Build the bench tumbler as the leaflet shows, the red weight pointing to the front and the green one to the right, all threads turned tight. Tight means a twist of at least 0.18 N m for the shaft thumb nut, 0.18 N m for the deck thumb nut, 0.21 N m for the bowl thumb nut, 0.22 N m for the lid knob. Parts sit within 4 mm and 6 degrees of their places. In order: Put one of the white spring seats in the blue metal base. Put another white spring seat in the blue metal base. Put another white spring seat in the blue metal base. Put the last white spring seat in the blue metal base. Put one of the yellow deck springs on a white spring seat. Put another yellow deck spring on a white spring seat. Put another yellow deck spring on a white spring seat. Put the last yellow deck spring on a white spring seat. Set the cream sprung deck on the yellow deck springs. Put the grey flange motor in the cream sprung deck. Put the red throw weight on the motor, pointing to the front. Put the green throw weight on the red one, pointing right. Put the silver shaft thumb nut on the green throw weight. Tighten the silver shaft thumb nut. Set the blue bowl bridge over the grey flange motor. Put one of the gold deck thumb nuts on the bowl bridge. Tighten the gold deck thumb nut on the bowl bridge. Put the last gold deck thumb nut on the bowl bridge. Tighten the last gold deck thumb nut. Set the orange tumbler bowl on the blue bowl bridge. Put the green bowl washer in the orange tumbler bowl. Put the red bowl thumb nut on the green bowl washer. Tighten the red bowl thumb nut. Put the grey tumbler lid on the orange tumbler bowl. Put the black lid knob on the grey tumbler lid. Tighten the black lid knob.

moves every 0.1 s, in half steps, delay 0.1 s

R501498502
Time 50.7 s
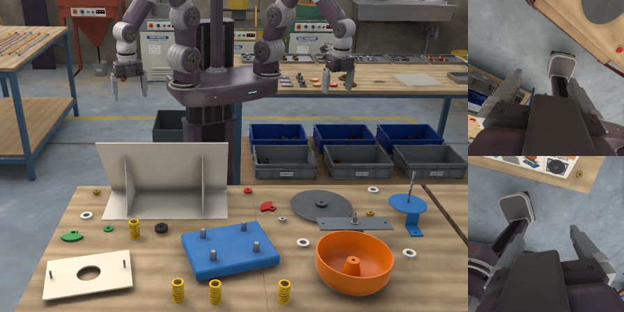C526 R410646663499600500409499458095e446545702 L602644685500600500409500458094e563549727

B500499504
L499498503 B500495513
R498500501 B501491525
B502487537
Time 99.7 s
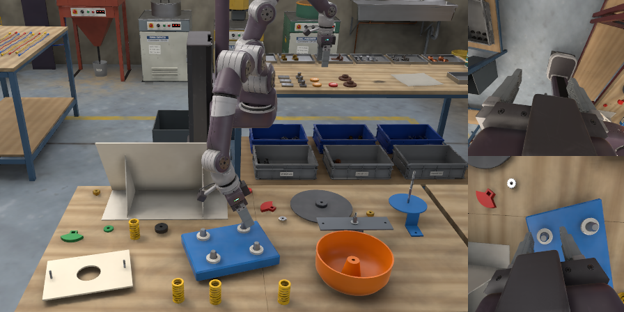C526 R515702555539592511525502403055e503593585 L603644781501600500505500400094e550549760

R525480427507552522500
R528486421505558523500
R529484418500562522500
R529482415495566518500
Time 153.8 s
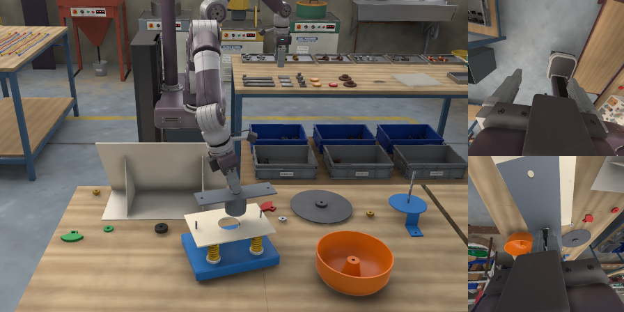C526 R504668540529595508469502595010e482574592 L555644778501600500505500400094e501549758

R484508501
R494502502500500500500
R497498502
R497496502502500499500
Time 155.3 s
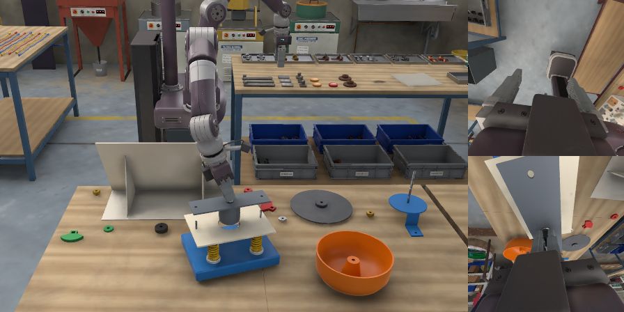C526 R501675539529595509468501595010e480578589 L555644778501600500505500400094e501549758

R499504503
R498498504
R497494502
R497494502
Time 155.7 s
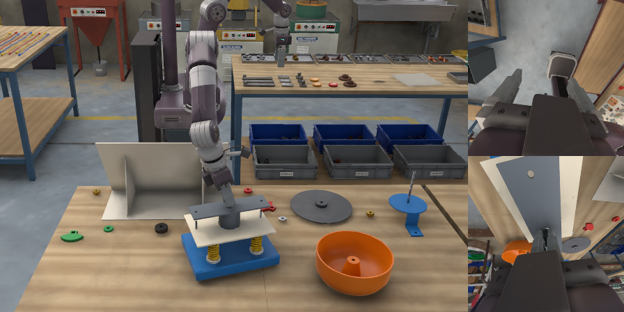C526 R501678539529595509468501595010e480580588 L555644778501600500505500400094e501549758

hold
hold
hold
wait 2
R499492506
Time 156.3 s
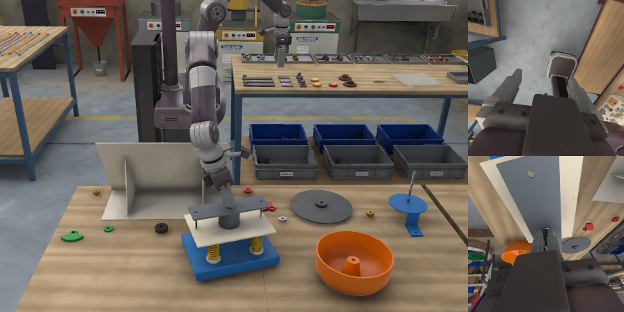C526 R501679539529595509468500595010e480580587 L555644778501600500505500400094e501549758

hold
hold
hold
R498506501
R498520501
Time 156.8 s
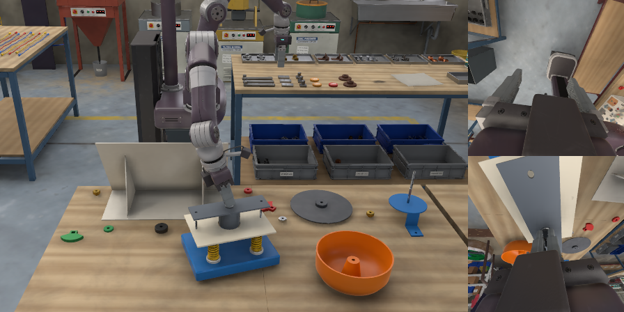C526 R501679539529595509468500595010e480580587 L555644778501600500505500400094e501549758

R498522501
R498512501
R498508504
R498504504
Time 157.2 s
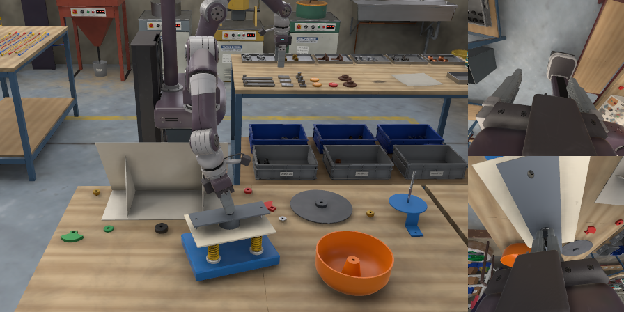C526 R502685539529595509468501595010e481584585 L555644778501600500505500400094e501549758

hold
hold
hold
R497506502
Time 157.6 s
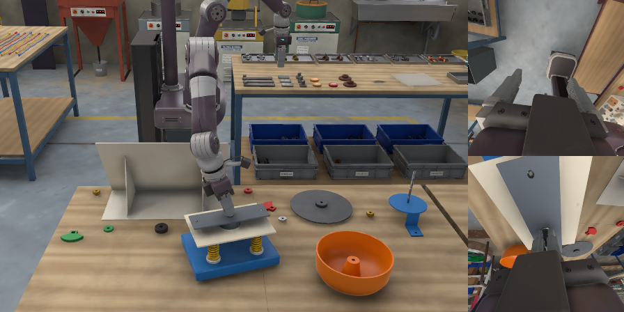C526 R502686539529595509468500595010e481585585 L555644778501600500505500400094e501549758

R497520502
R498520504
R498508501
R498500504
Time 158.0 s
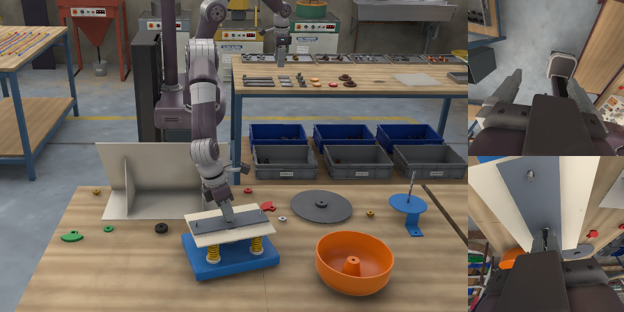C526 R501691539529595509467500595010e481588583 L555644778501600500505500400094e501549758

R498494504
hold
hold
R499498503500500500512
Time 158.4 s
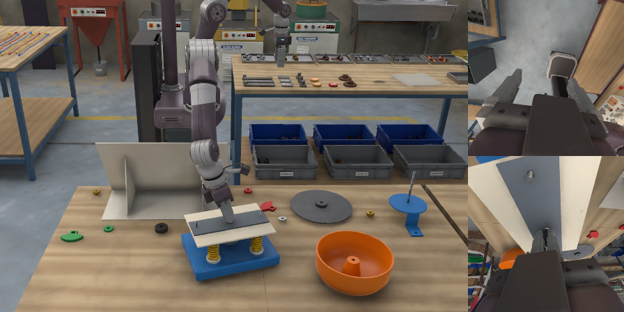C526 R501691539529595509468501595010e481589583 L555644778501600500505500400094e501549758

hold
hold
hold
R498496501
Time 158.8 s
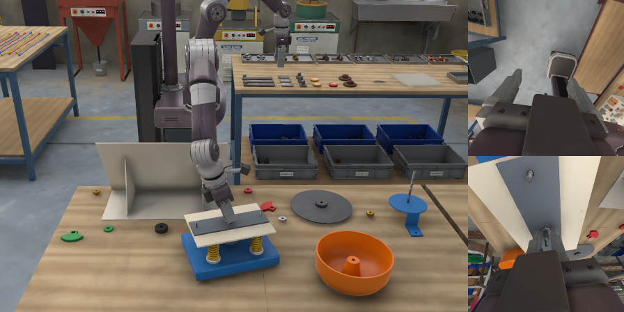C526 R501691539529595509468501595022e481589583 L555644778501600500505500400094e501549758

R498476501
R498452504
R498442511
R496444519
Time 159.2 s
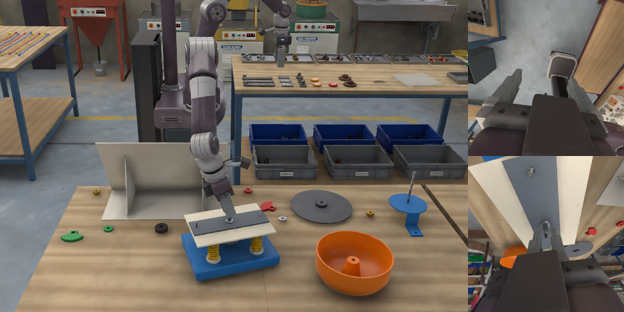C526 R501685539529595509468501595022e481585585 L555644778501600500505500400094e501549758

R492466536500500500500
R489490547
R491510541
R492524536
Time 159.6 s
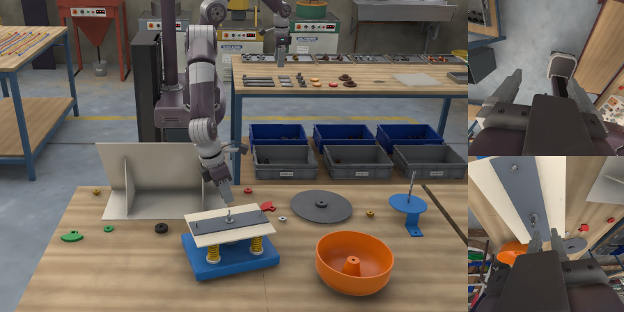C526 R500680547529595509468501595022e480577591 L555644778501600500505500400094e501549758

R494526525
R497522514
R497512507
R498502504
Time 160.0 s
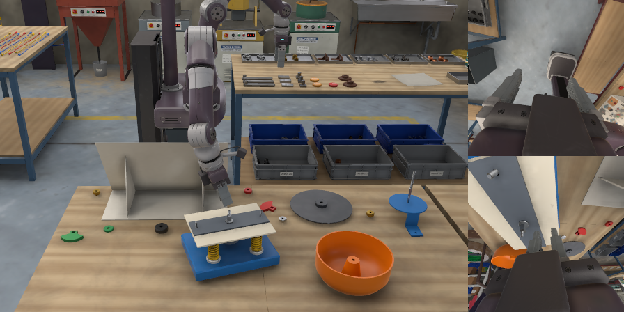C526 R499685551529595509468501595022e479578591 L555644778501600500505500400094e501549758

hold
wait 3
R500498500
hold
hold
